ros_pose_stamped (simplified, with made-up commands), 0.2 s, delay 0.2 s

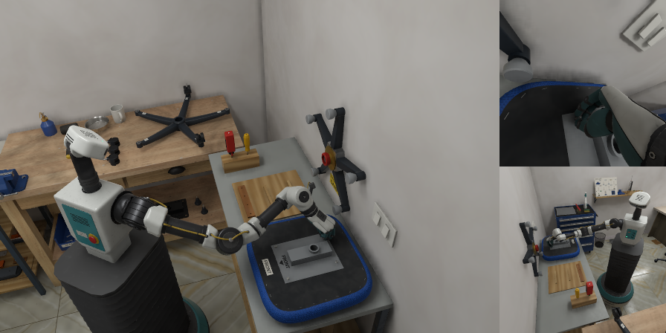R 370 -770 95, 0 0 -100, 0 -100 0, 1, tips 15 38 125, 25 55 125, 6 53 126, -10 41 61, -21 40 55. Base. Camera -663 -1017 1337, 68 37 -64, 42 -90 -7
pose: {position: {x: 0.3697, y: -0.7703, z: 0.0950}, orientation: {x: -1.000, y: 0.001, z: 0.000, w: 0.001}}
gripper: {position: 0.0012}
thumb: {thumb_x: 0.0155, thumb_y: 0.0380, thumb_z: 0.1246}
index: {index_x: 0.0245, index_y: 0.0551, index_z: 0.1255}
middle: {middle_x: 0.0060, middle_y: 0.0533, middle_z: 0.1257}
ring: {ring_x: -0.0098, ring_y: 0.0410, ring_z: 0.0608}
little: {little_x: -0.0210, little_y: 0.0402, little_z: 0.0554}
base: {forward: 0.0000, left: 0.0000, turn_left: 0.000}

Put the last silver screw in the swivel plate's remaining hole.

pose: {position: {x: 0.3689, y: -0.7697, z: 0.0930}, orientation: {x: -1.000, y: 0.002, z: 0.000, w: 0.001}}
gripper: {position: 0.0002}
thumb: {thumb_x: 0.0159, thumb_y: 0.0429, thumb_z: 0.1226}
index: {index_x: 0.0233, index_y: 0.0513, index_z: 0.1243}
middle: {middle_x: 0.0060, middle_y: 0.0514, middle_z: 0.1245}
ring: {ring_x: -0.0099, ring_y: 0.0411, ring_z: 0.0604}
little: {little_x: -0.0206, little_y: 0.0402, little_z: 0.0554}
base: {forward: 0.0001, left: 0.0002, turn_left: 0.000}
